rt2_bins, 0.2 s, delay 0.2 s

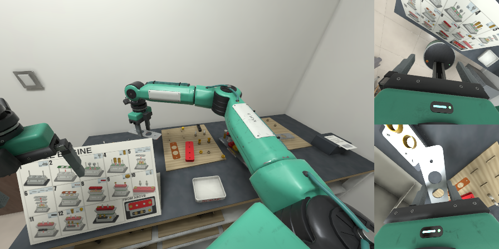R 683 -135 179, -2 3 -100, 59 -80 -4, 52. L 411 123 317, 0 0 -100, 0 -100 0, 110. Base. Head -32 33. Camera 131 -47 559, 71 -44 -55, -53 -85 0

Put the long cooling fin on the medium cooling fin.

0 145 165 128 127 126 158 157 128 128 128 128 128 128 0 128 128 128 128 128
